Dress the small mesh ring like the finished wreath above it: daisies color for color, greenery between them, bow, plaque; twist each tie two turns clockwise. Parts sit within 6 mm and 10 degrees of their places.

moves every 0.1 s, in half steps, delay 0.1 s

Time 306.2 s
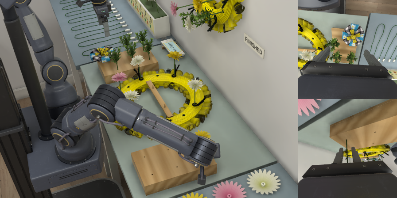C538 R516765512503571571400500504026e448693497 L426730680500600500469500595110e351670659

hold
R498498501
R498498501500500500474
hold
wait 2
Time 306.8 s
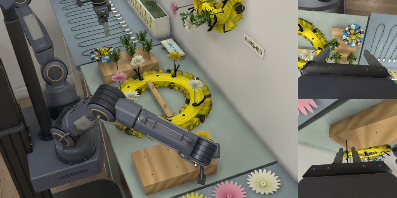C538 R517766513503571571400500505026e448693497 L426730680500600500469500595110e351671659

hold
hold
hold
hold
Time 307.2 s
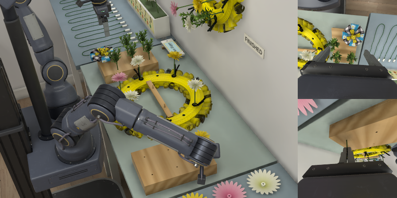C538 R517766513503571571400500505002e448693497 L426730680500600500469500595110e351671659

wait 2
R498478501 L514504495502492499500
R498456501 L530512491502484496460
R498442501 L542520488502476496460
R497440502 L544522486504468495460
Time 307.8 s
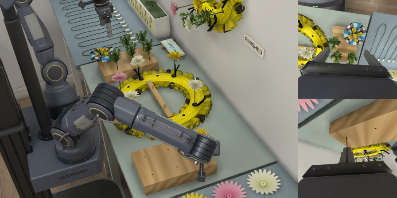C538 R517761513503571571400500505002e447691498 L430731679501600501464499593110e353670660

R493448517500498500500 L544522486505464494460
R486462539502496499500 L538522488504464492473
R479474568503492501500 L538522488504464492500
R473480587503490501500 L539520490504466492500
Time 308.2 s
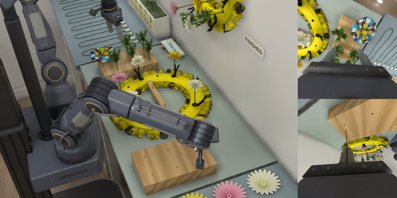C538 R515751517502570571400500503002e443687500 L440736676504600505441499581066e360670663

R467488596503490501500 L544522486505466494500
R462494597503488501500 L544522486504466495500
R458498597503488501500 L539524490503470493500
R455500597503488501500 L530522494502478496500
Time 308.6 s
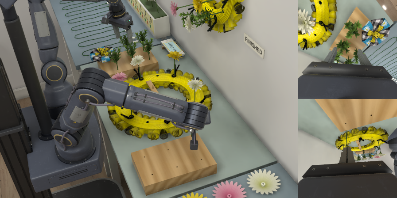C538 R509748537496569572400499495002e438681505 L449741673506599510422499563066e368670665

R452502592503488501500 L514514495501490497500
R449504589503490501500
R444506578502494499500
R442510564500496500500
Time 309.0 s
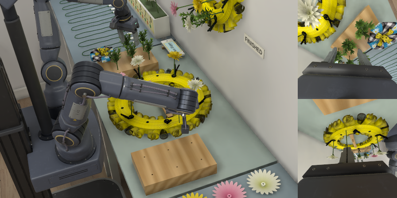C538 R499749557490568573401499487002e434678509 L454745672507599511416500554066e373670666

R450514540
R464512515
R481508504
hold
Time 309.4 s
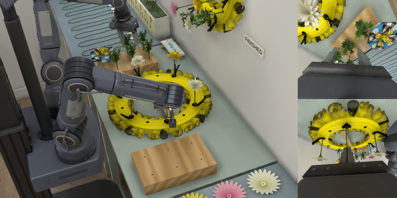C538 R489752567489568573401499485002e428675510 L454745672508599511416500555066e373670666

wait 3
R497498499
hold
R498498497 L496498501
hold
hold
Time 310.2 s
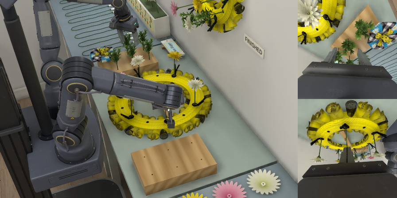C538 R488752567488568573401499485002e428675510 L454745672508599511416500555066e372670666

hold
R498508501 L498516504
R498516504 L497536507
R498522504 L499548506
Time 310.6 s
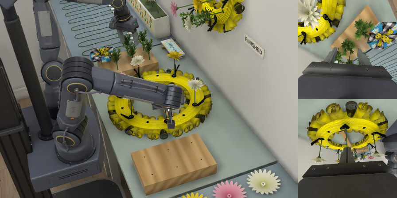C538 R488753567489568573401499485002e428675510 L453746672508599511416500555066e373670666

R498524501 L499548506502498499500
R499530498 L501540504
R497536499 L501526504500500500500
R497536499 L498512501
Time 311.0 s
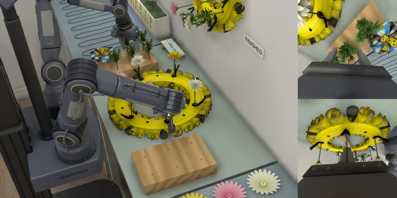C538 R489759567488568573401499485002e431676509 L454756674508599512416500554066e376671667

R497530499
R497518499
hold
hold
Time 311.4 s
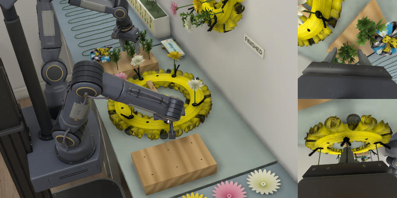C538 R488765567488567573401499485002e435678509 L454758674508599512416500554066e376671668

L498500501500500500477
hold
hold
hold
hold
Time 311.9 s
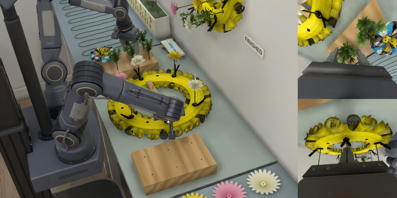C538 R488766567488568573401499485002e435678509 L454758674507599512416500554051e376671668

hold
hold
hold
R499498498500500500524
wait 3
